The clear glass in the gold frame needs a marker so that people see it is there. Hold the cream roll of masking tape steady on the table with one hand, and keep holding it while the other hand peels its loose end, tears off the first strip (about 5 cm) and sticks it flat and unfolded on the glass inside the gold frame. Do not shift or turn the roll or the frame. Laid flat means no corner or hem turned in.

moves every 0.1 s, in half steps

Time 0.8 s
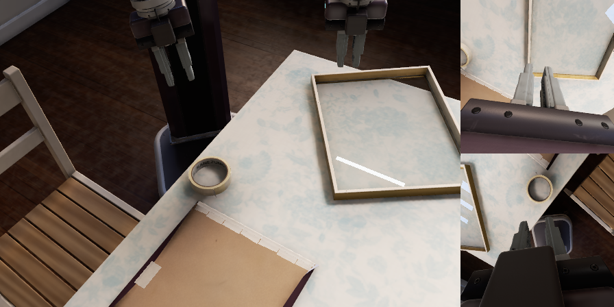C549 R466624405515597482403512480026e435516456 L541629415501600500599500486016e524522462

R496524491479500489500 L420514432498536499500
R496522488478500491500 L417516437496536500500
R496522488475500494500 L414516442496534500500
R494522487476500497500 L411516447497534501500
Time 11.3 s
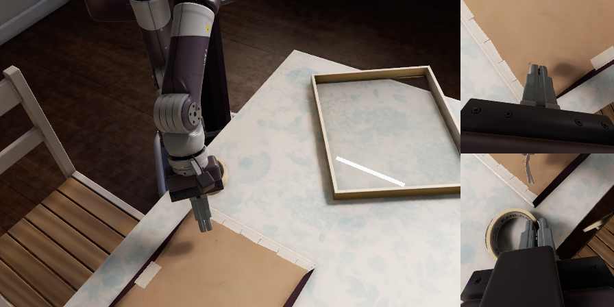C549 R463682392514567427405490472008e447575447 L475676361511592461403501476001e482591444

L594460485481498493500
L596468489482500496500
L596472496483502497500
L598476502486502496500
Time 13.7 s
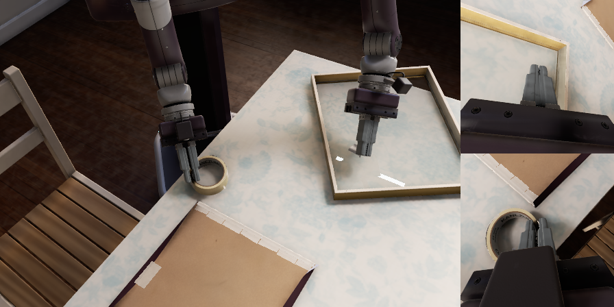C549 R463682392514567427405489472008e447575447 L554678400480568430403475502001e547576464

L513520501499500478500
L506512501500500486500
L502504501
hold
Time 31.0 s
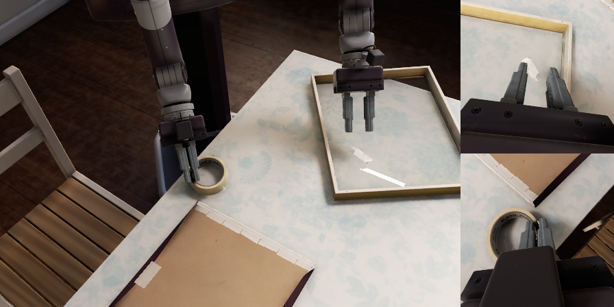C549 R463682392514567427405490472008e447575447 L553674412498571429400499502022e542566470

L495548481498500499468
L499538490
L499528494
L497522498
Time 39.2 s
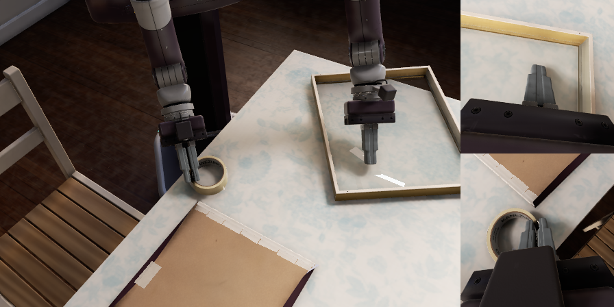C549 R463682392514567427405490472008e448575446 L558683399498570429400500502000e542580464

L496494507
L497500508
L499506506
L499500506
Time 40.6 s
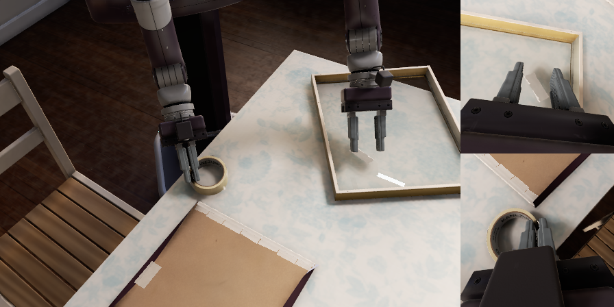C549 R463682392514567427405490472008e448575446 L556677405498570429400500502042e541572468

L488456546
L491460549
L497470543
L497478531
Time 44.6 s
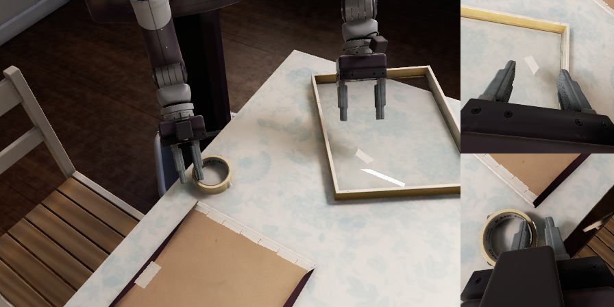C549 R463682392514567427405489472026e447575446 L555668417498570429400499503064e541562476

hold
hold
R499494502
R499488502
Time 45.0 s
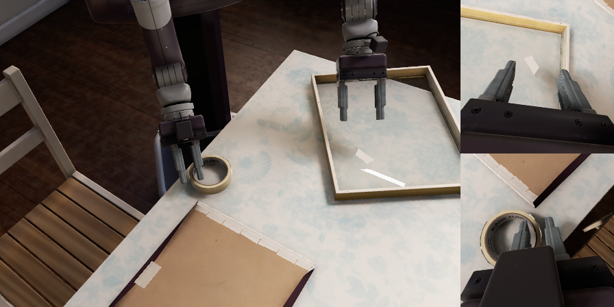C549 R463681392514567427405489472026e447575446 L555668417498570429400499503064e541562476

R498472503
R496454507
R493438519
R490430531
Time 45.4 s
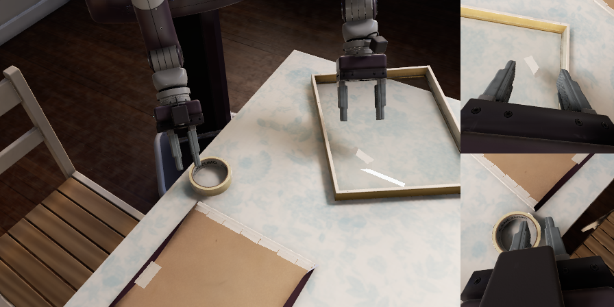C549 R463671395514567427405490472026e446566449 L555668417498570429400499503064e541562476

R491450525
hold
hold
L498498499
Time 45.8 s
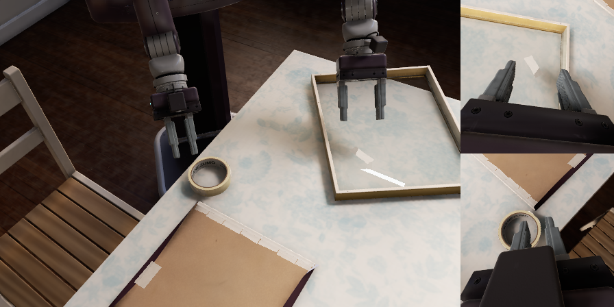C549 R462667397514567427405489472026e445560452 L555668417498571429400499503064e541562476

hold
hold
R496496502
hold
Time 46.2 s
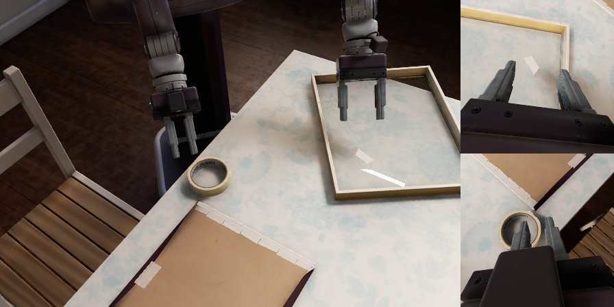C549 R462666397514567427405489472026e445560453 L555668417498570429400499503064e541562476

hold
R500508493501494498500
R504520482500486496500
R508532472503478492500
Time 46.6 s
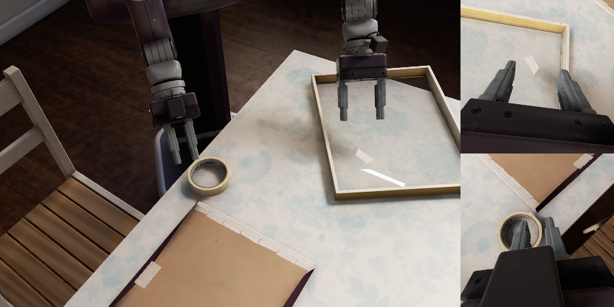C549 R463669394521567428407492465026e443562450 L555668417498570429400499503064e541562476

R507538469504474490500
R505544477503478492500
R504548486501484494500
R501538494
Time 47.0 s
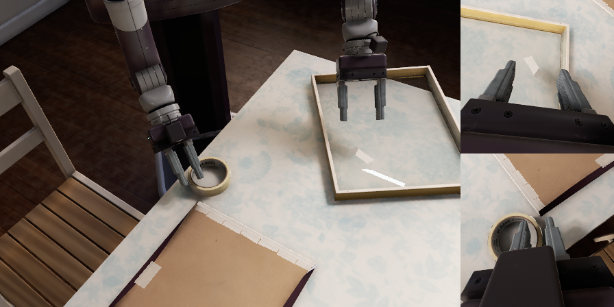C549 R464679389534567434412497452026e438572442 L555668416498570429400499503064e541562476

R498524499
R499512502
hold
hold
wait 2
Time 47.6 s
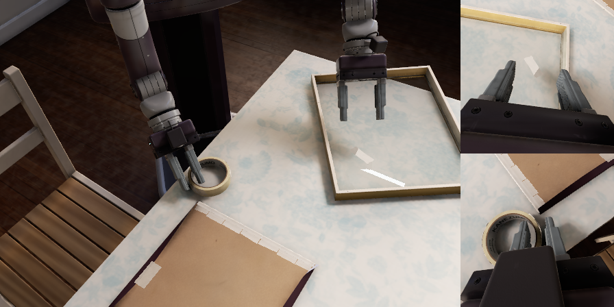C549 R464682389534567434412497452026e438575441 L555668417498570429400499503064e541562476

R499498502500500500497
R499498502500500500496
hold
R497498501500500500497
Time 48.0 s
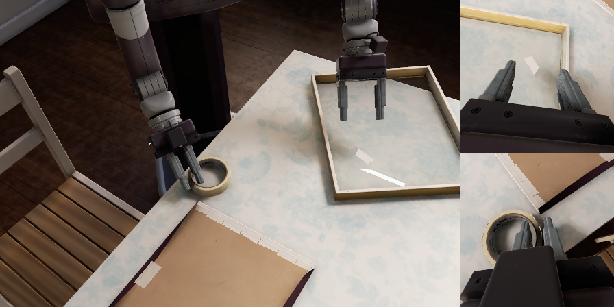C549 R464682389534567434412497452019e438575441 L555668417498570429400499503064e541562476

hold
R499498502500500500497
hold
R499498502500500500497
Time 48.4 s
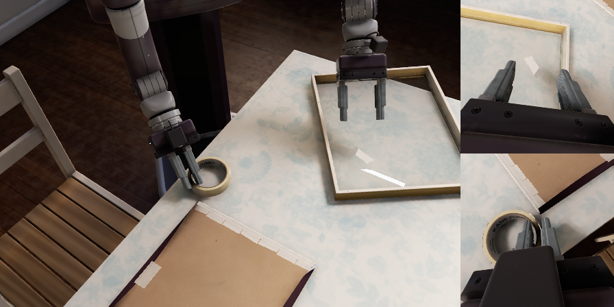C549 R464682389534567434412497452016e438575441 L555668417498570429400499503064e541562476

hold
R497498501500500500497
hold
hold
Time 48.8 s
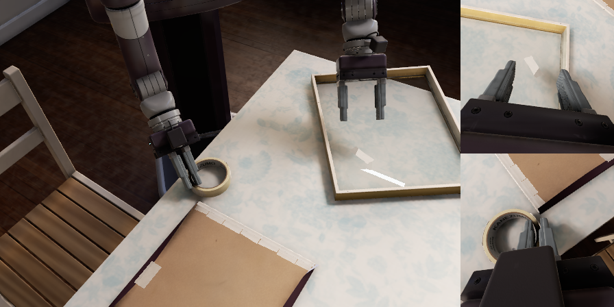C549 R464682389534567434412497452011e438575441 L555668417498570429400499503064e541562476

hold
hold
hold
hold
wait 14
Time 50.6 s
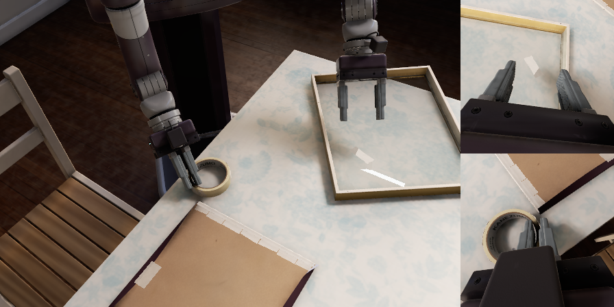C549 R464682389534567434412497452011e438575441 L555668417498570429400499503064e541562476

hold
hold
hold
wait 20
R497498505500508500500
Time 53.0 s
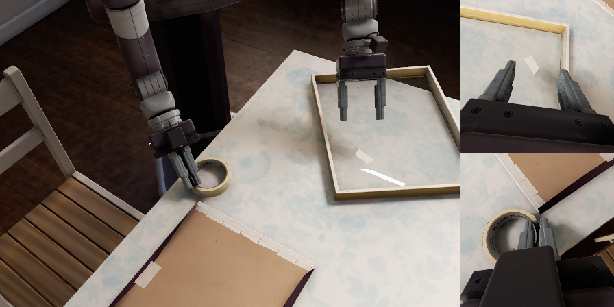C549 R464682389534567434412497452011e438575441 L555668417498570429400499503064e541562476

R495498508500518500500
R494498510498526499500
R493498512498532499500
R492498516500536500500
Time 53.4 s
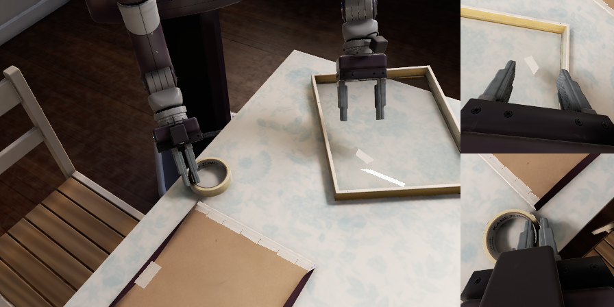C549 R463682391521567429405497469011e444575445 L555668417498570429400499503064e541562476

R492498516500536500500
R495498516500536500500
R495498516500536500500
R494498517500536500500
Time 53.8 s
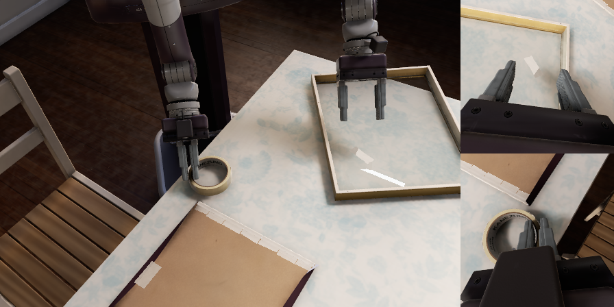C549 R462682394501567426400497496011e452575449 L555668417498570429400499503064e541562476

R497498517500534500500
R499498513500526500500
R496500510500518500500
R497498505
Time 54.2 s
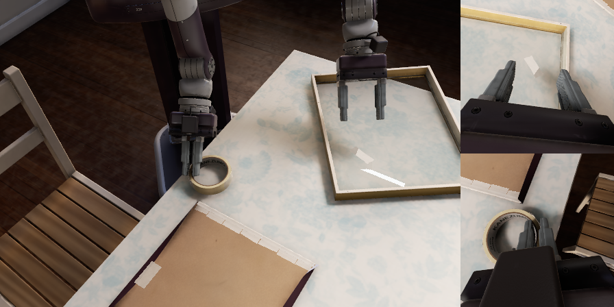C549 R462682396486567427401497516011e457576453 L555668417498570429400499503064e541562476

hold
hold
hold
hold
R497498501500500500515
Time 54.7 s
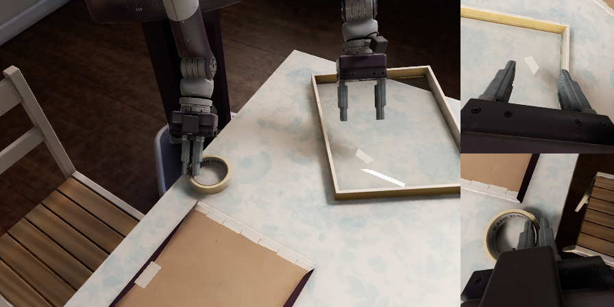C549 R462682397486567427401497516014e458576453 L555668417498570429400499503064e541562476

hold
hold
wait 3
R499494502
R499484502
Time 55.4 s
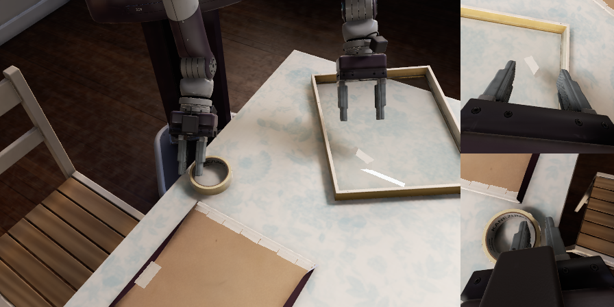C549 R462681397486567427401497516026e458576453 L555668417498570429400499503064e541562476

R498466503
R500450507
R501442522
R502442532
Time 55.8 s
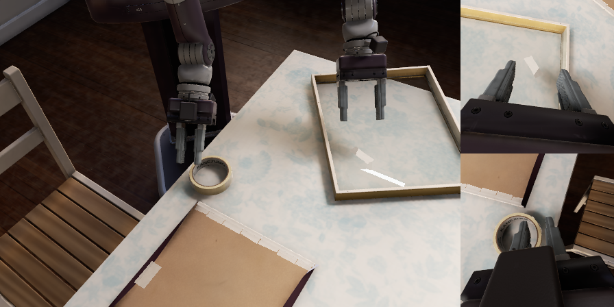C549 R462672399486567427401497516026e456567456 L555668417498570429400499503064e541562476

R502462523
R500486507
hold
hold
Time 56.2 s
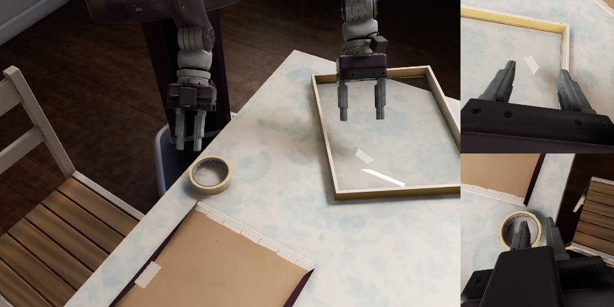C549 R462667401486567427401497516026e456562459 L555668417498570429400499503064e541562476

hold
R498498503
hold
hold
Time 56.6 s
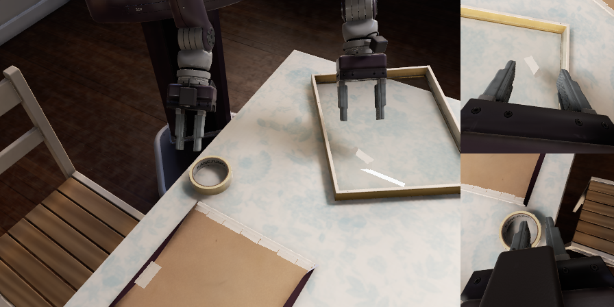C549 R462667402486567427401497516026e456562459 L555668417498570429400499503064e541562476

hold
hold
hold
hold
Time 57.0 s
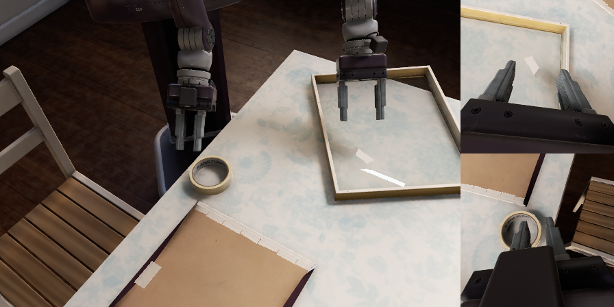C549 R462667402486567427401497516026e456562459 L555668417498570429400499503064e541562476

hold
hold
hold
hold
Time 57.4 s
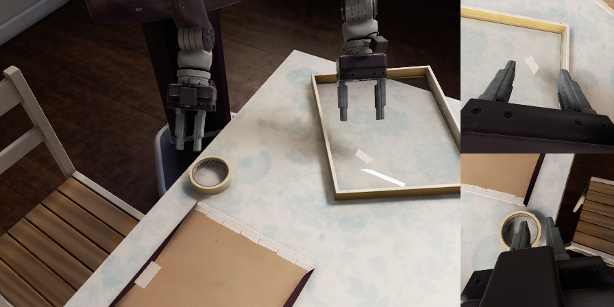C549 R462667402486567427401497516026e456562459 L555668417498570429400499503064e541562476

done
